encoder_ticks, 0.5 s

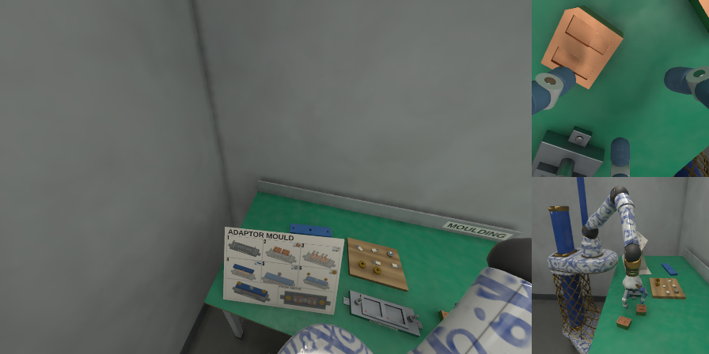R joints 21 48 -26 101 32 39 106, 423 -304 50, 0 1 -100, -99 -17 0, 77, tips 0 -47 146, 40 23 146, -40 23 146. Torso joints 577. Base. Camera 16 191 812, 68 37 -63, 48 -88 0
2284,2597,1752,3195,2411,2490,3250,77,0,-47,146,40,23,146,-40,23,146,577,0,0,2048

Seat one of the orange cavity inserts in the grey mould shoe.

2281,2616,1760,3148,2396,2507,3298,77,0,-46,147,40,23,146,-41,23,146,578,0,0,2048
